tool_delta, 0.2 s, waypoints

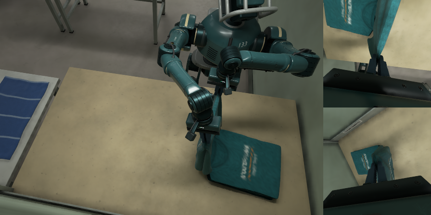R 170 761 277, 24 94 -25, -91 31 28, 6. L 241 761 484, 4 100 -2, -96 4 29, 7. Base. Camera 1934, 0 88 48, 100 -1 0

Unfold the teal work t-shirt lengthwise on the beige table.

R501501500500500500494 L500501500500500500493
